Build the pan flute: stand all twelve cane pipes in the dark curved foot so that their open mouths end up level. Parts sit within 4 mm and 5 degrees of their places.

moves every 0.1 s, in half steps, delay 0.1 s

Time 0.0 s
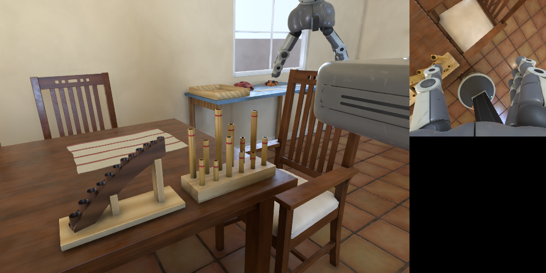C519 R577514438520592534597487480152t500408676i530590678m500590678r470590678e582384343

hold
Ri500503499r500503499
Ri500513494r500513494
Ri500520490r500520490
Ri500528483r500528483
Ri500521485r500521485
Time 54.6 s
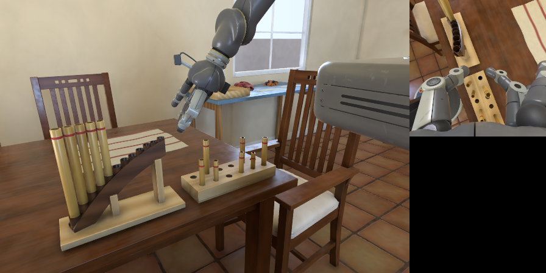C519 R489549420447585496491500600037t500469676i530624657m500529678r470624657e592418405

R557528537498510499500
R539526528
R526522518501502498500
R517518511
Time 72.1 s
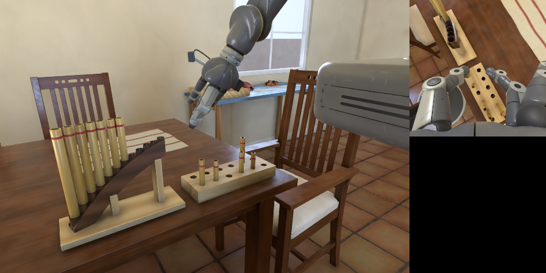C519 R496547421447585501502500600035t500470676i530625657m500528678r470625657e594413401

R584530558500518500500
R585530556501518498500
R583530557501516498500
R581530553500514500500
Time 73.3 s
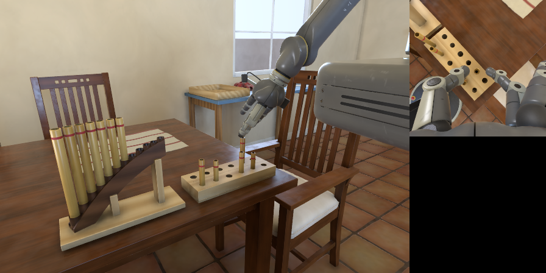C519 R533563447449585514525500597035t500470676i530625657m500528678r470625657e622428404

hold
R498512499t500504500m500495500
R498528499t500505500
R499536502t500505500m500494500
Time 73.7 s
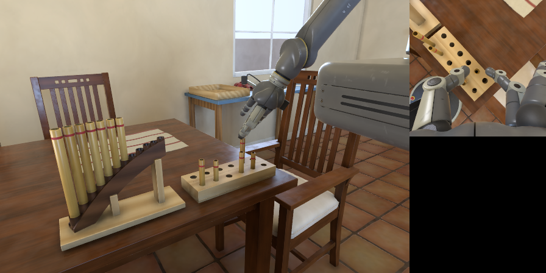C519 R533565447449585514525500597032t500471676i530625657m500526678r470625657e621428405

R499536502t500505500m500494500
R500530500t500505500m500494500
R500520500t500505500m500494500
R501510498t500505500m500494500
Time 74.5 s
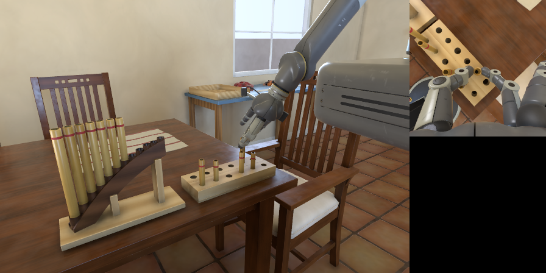C519 R533574447449585514525500597014t500479676i530625657m500516679r470625657e619434410

Rt500514494i500493506m500478490r500493506
R500496500i500492506r500492506
R500478500t500514495i500492506r500492506
R498456499i500492506r500492506
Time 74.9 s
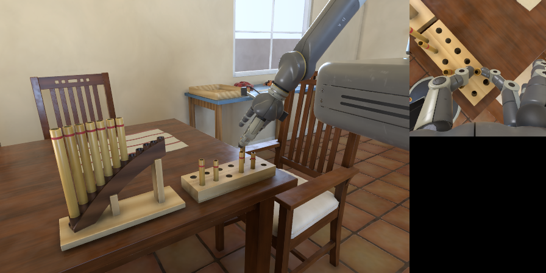C519 R533573447449585514525500597011t500481675i530616664m500515678r470616664e619434410

R495440496500498500500i500492505r500492505
R488432493500494500500i500492505r500492505
R468432480500490500500i500492505r500492505
R446434465500486500500i500492505r500492505
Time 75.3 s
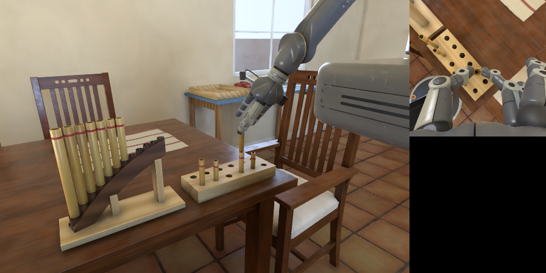C519 R531559445449585512523499597011t500481675i530607670m500515678r470606670e621426404

R432438457500484500500i500492504r500492504
R427442453499484502500
R427444451499484502500
R427446451500484500500i500496501r500497501e470478489
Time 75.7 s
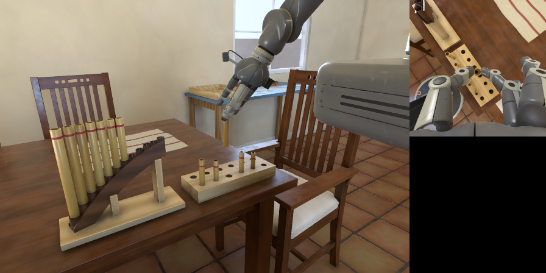C519 R516545435448585506511499599011t500481675i530598675m500515678r470597675e615417399

R426446452500482500500e473482492
R427444453499482502500
R427444453499482502500
R424448451499482502500
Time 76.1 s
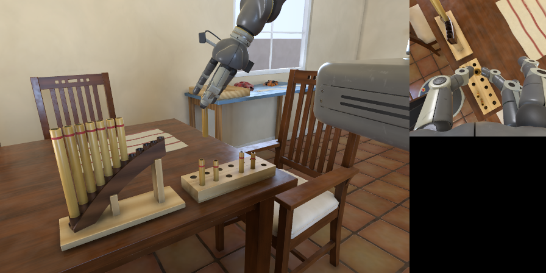C519 R498531423448585498496499600010t500481675i530594676m500515678r470595676e606411396

R423452450500482500500
R423456450500482500500
R418466449499484502500
R415478446499484502500e446506514
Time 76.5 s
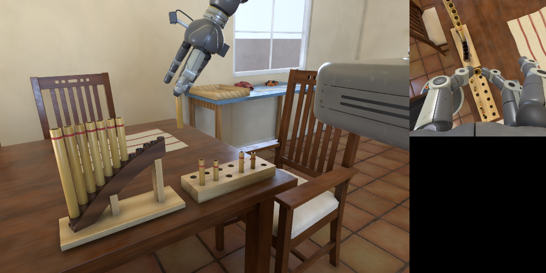C519 R482522412448585492484499599010t500481675i530594676m500515678r470595676e598409395

R417492448500484500500e440512519
R418506449500484500500
R432520454499486502500
R447528467500490503500
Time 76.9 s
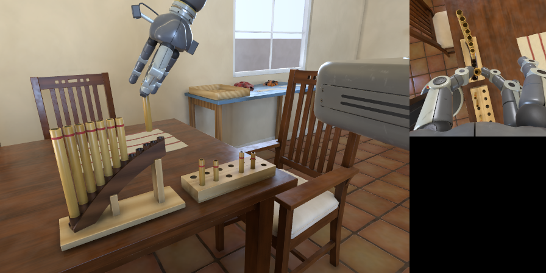C519 R464522400450585485472500596010t500481675i530594676m500515678r470595676e584411398

R466528479
R478524486
R489520491500500500500
R495514496
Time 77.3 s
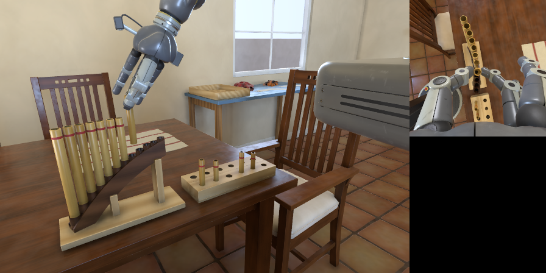C519 R457528396450585484469500595010t500481675i530594676m500515678r470595676e574414401

R498508499
hold
hold
hold
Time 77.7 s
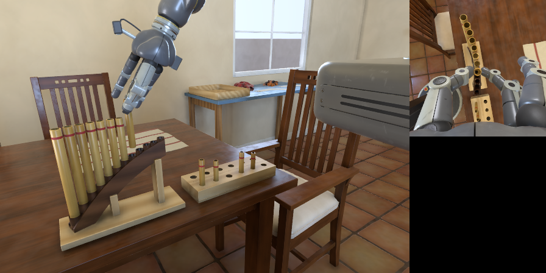C519 R456530395450585484469500595010t500481675i530594676m500515678r470595676e572415401

R497502500
R494508501
R494510501
R499510502
R502520501
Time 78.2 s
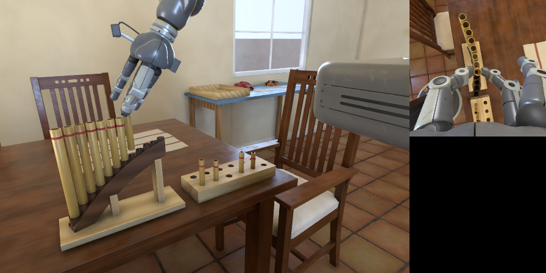C519 R455532396450585484469500595010t500481675i530594676m500515678r470595676e571416402

R503530500
R501534498
R500532500
R502522501
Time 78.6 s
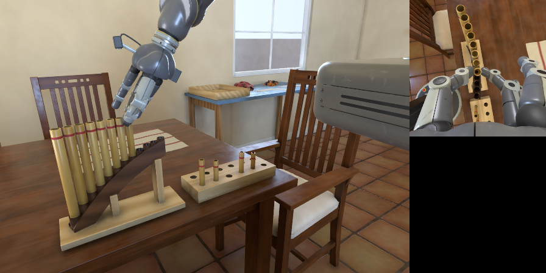C519 R455538395450585484469500595010t500481675i530594676m500515678r470595676e569418403

R502512501
hold
hold
hold
R501500498500502500500t500507497m500489496
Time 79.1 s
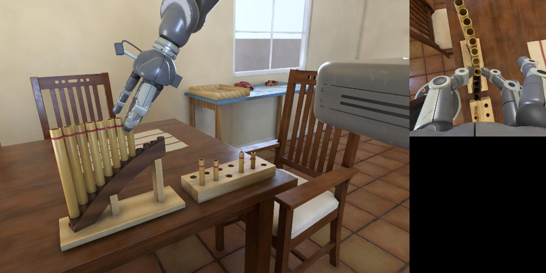C519 R455540396450585484469500595010t500481675i530594676m500515678r470595676e567420404

R501500498500504500500t500499500m500499500
R500498500500504500500t500498500m500501500
R500494500500504500500t500497500m500502500
R500480500t500497500m500503500
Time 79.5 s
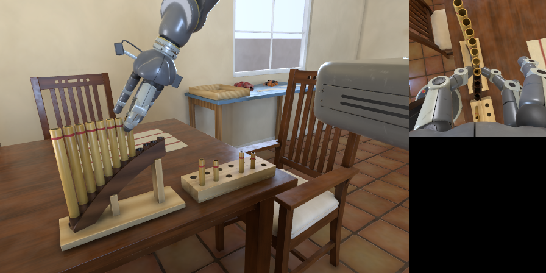C519 R456540395450585485471500596014t500479676i530594676m500517678r470595676e567419403

R502468501500502500500t500492500i500509496m500509500r500508496
R515472504500502500500t500492500i500519490m500510500r500516491
R531486509500504500500r500517491
R552510518500506500500i500516489r500516490
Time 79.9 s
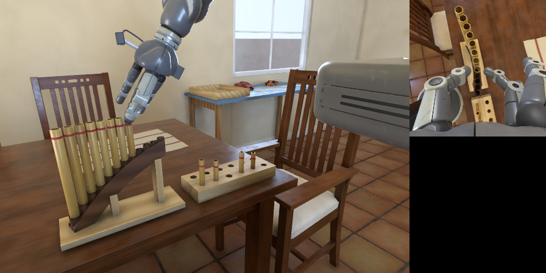C519 R458535396449585486473500596030t500472676i530607670m500525678r470605671e570415401

R568532523500506500500i500513490m500502500r500513490
R577544525498506499500i500511492r500511491
R580550527498508499500
R579552526500508500500i500503498
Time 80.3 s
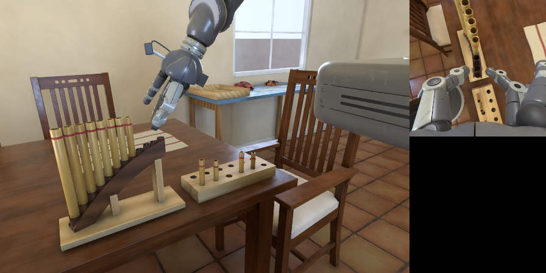C519 R475544402449585489479500598035t500470676i530624658m500528678r470623658e581415403

R577554525500506500500
R573554527500506500500r500501499
R569554526500506497500
R555550520500504497500
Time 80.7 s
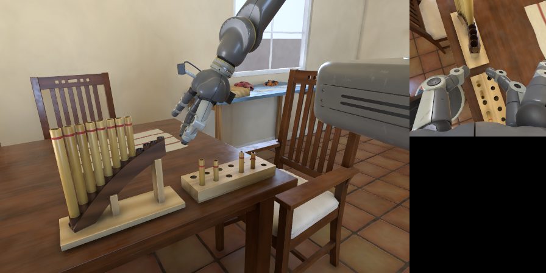C519 R492556408448585492484500599035t500470676i530624657m500528678r470624657e589420407

R542544515500504500500
R528536509
R518530506
R508522503
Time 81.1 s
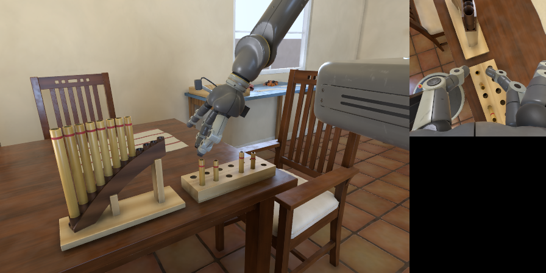C519 R499564411448585492486500599035t500470676i530624657m500528678r470624657e592425411

R502514501
R502506501
R502502501
hold
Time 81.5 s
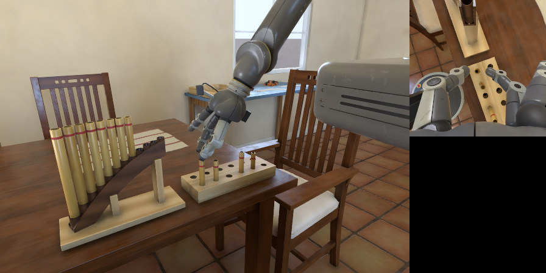C519 R499566411448585492486500599035t500470676i530624657m500528678r470624657e592427412

hold
R498514499t500505500m500495500
R498528499
R497534500t500505500m500495500
R500536500t500505500m500494500
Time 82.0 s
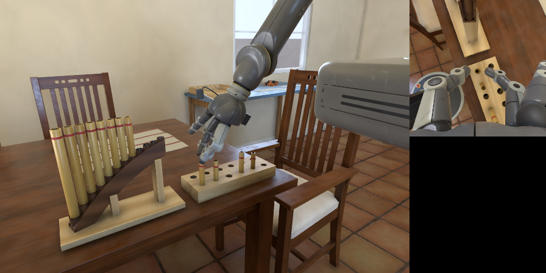C519 R499570411448585492486500599027t500473676i530624657m500524678r470624657e589430414

R500528500t500505500m500495500
R500520500t500505500m500494500
R500510500t500505500m500494500
R500504500t500505500m500494500
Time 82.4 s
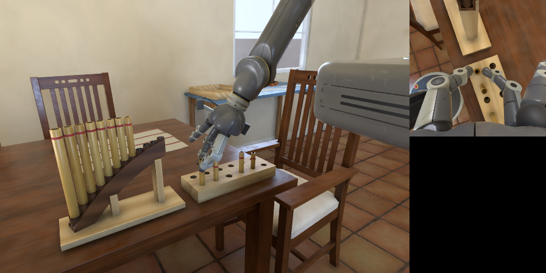C519 R499576411448585492486500599017t500478676i530624657m500519678r470624657e587433416

Rt500501500m500499499
Rt500504498i500499501m500491496r500498502
Rt500509496i500495504m500483492r500494505
Rt500514494i500492507m500478490r500493506
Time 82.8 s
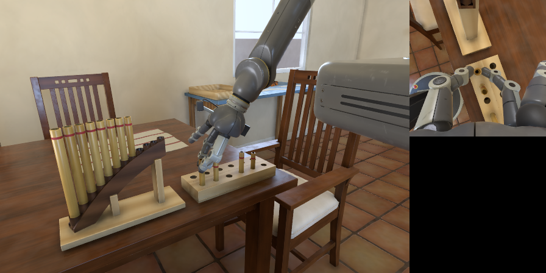C519 R499576411448585492486500599013t500480676i530624657m500516678r470624657e586433416

R500496500i500492506r500492506
R500480500i500492506r500492506
R500458500i500492506r500492506
R497432498i500492505r500492505
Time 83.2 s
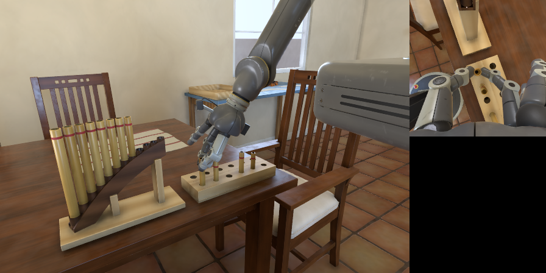C519 R498575411448585492486500599010t500481675i530615665m500515677r470615664e587432415

R494414495500498500500i500492505r500492505
R482408494500496500500i500493504r500492505e537454463
R469408491500496500500i500493504r500492505e530462468
R462408490500496500500i500493503r500492504e522466469
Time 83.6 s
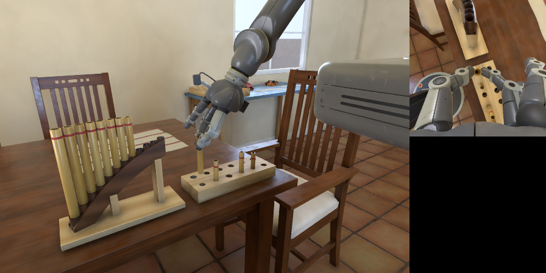C519 R497557410448585492485500599010t500481675i530606671m500515677r470606671e594421407

R460410489500494500500i500495503r500493504e518468471
R461410488499494502500i500495502r500494503e514474473
R459412488499494502500i500495502e508476476
R450422486499494502500i500497501
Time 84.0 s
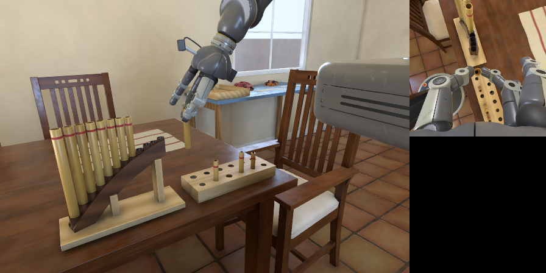C519 R487534407449586491481499598010t500481675i530597675m500515677r470596676e597411398

R442440483499494502500
R432470477499492502500
R425498472500492500500
R431516474500494500500
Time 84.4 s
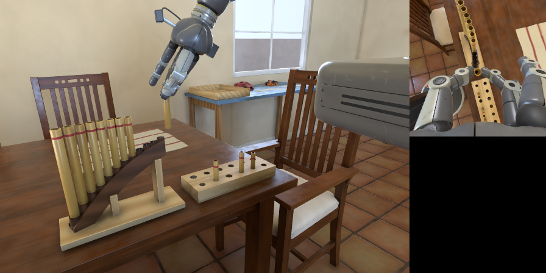C519 R473524402449585488476500597010t500481675i530595676m500515677r470595676e587410398

R444520477
R462518483
R475516490
R485516493500498500500
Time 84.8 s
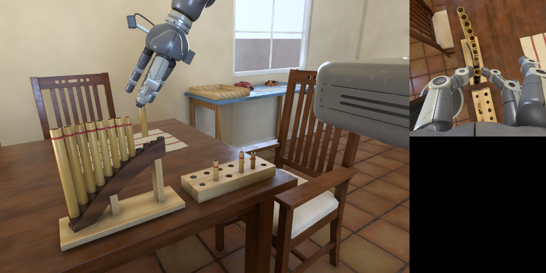C519 R463527398450585486474500596010t500481675i530595676m500515677r470595676e578412399

R492512497
hold
R500500500
hold
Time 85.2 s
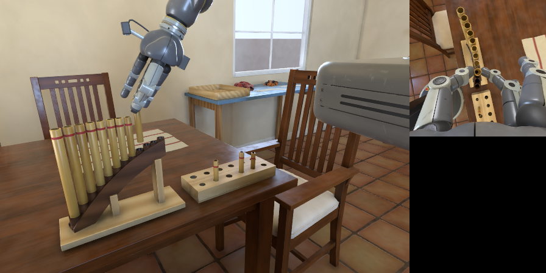C519 R460530397450586486473500596010t500481675i530595676m500515677r470595676e575413400

hold
R497504500
R493506499
R494510501
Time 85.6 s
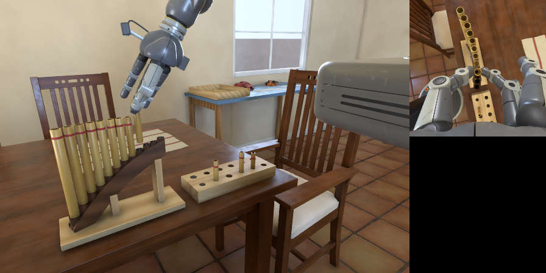C519 R460531397450585486473500596010t500481675i530595676m500515677r470595676e574414400

R497512500
R501520498
R503528500
R502534501
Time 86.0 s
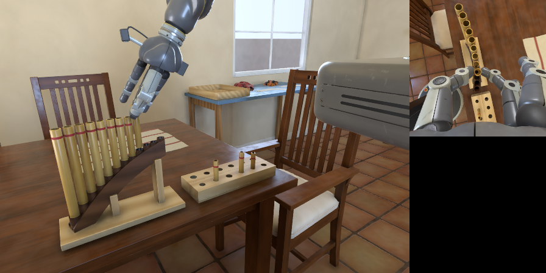C519 R460535397450586486473500596010t500481675i530595676m500515677r470595676e572416402

R502530501e489516511
R502520501e494512508
R501512498e496506502
Re497502500
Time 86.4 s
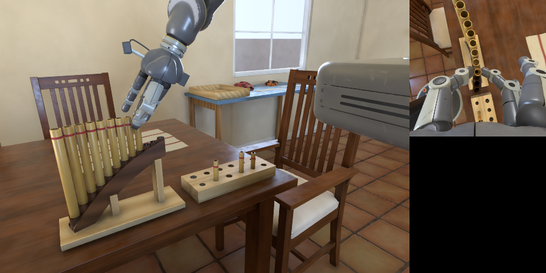C519 R460540397450585486473500596010t500481675i530595676m500515677r470595676e571418404

R500500500
hold
hold
R500500500500502500500t500510497i500499500m500484494
